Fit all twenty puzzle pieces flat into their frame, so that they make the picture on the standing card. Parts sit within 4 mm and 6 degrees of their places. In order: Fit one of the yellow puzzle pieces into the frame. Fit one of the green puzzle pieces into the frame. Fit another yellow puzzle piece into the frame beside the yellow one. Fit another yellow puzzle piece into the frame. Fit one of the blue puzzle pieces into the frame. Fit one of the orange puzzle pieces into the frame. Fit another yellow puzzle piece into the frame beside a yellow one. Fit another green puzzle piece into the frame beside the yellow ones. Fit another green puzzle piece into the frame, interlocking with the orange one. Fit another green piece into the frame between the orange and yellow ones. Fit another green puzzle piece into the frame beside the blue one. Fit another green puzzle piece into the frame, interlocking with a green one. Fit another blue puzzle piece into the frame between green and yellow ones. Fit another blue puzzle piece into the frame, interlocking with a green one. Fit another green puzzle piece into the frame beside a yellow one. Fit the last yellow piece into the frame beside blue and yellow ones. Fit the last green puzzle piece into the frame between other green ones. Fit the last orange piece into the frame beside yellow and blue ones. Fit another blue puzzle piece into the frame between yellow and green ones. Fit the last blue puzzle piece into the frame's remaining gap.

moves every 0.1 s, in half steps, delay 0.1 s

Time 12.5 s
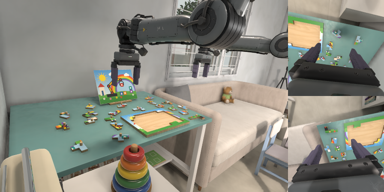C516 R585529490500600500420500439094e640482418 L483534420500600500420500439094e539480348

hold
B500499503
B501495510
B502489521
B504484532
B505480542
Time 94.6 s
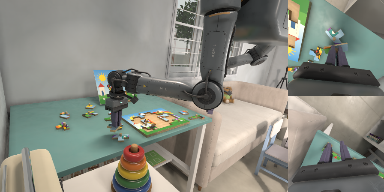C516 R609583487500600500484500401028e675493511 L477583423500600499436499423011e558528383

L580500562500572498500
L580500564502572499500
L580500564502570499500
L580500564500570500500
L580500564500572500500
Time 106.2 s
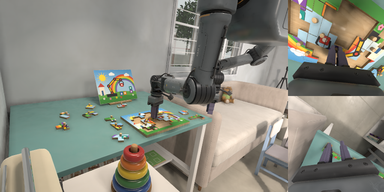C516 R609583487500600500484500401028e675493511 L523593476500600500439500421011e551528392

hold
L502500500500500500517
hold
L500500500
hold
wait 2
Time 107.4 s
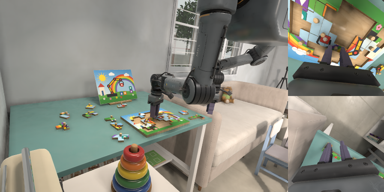C516 R609583487500600500484500401028e675493511 L522590476500600500440500420028e551528392

L438474465500480500500
L424486456500476500500
L413496449500474500500
L409500448498472500500
L408500448498470500500
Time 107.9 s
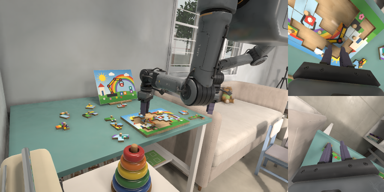C516 R609583487500600500484500401028e675493511 L505585466500600500456500410028e549528388

L405498449500470500500
L406500447500472502500
L413506449500474502500
L422514455500476502500
L442522466500480500500
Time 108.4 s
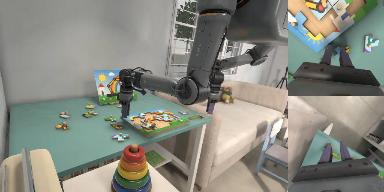C516 R609583487500600500484500401028e675493511 L480585451500600500482500402028e545528391

L464524479500488500500
L484522490
L495514497
hold
hold
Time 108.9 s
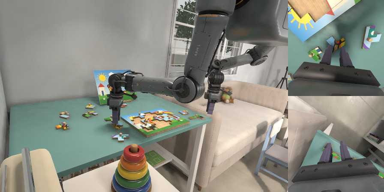C516 R609583487500600500484500401028e675493511 L471590446501600500491500400028e543527395

hold
L500514500500498500472
L500526500
L500522500500500500500
L500510502
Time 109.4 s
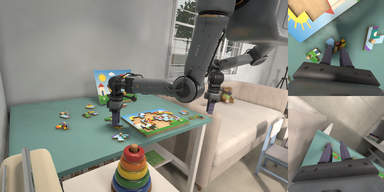C516 R609583487500600500484500401028e675493511 L471594446500600500492500400026e544527396

hold
L500502500
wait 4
L502494500
L502482500
L503464503500496500500
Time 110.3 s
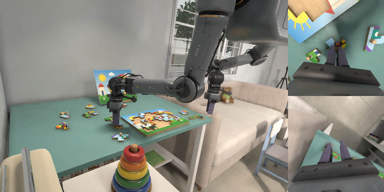C516 R609583487500600500484500401028e675493511 L471594446500600500492500400011e544527397

L509454506500490500500
L528458521500472500500
L549468536500452500500
L563482546500438500500
L567494548500434498500e487496503
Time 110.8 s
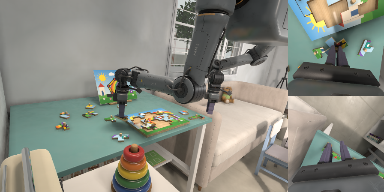C516 R609583487500600500484500401028e675493511 L479583452499600500519500402011e543528392

L569500549500432498500e487496511
L570500551500430500500e489496514
L570500551498430500500e490496518
L570500551500430498500e492496525
L569500549500432498500e498498528
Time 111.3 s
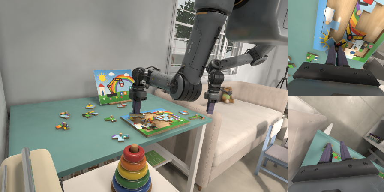C516 R609583487500600500484500401028e675493511 L498583466500600499576500435011e540527395

L567502548500434500500e509498525
L558512542500442500500e522500528
L547522536502454500500e535500533
L528524521500472500500e538500529
L510522509500488500500
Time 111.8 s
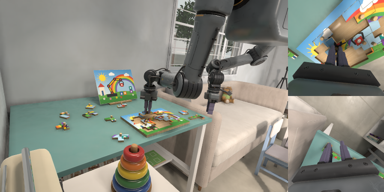C516 R609583487500600500484500401028e675493511 L513587477500600500598500482011e544526403

L500516500
L500508498
hold
hold
hold
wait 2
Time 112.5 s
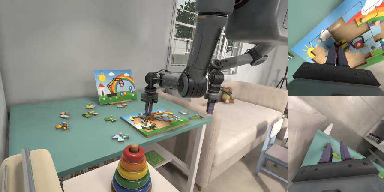C516 R609583487500600500484500401028e675493511 L514589477500600500599500484011e549526406

L500504500
L498508500
L500512500
L500514500
L500512500
L500514500
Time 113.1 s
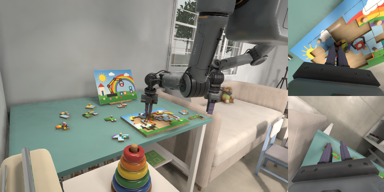C516 R609583487500600500484500401028e675493511 L514591478500600500599500484011e551526407

hold
hold
hold
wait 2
L500500500500502500517
hold
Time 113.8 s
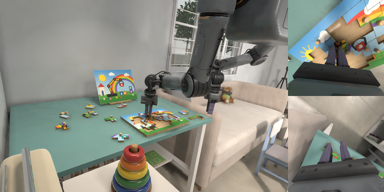C516 R609583487500600500484500401028e675493511 L514593478500600500599500484011e553526407

L498500500500500500500
hold
L500500500
hold
L500496500
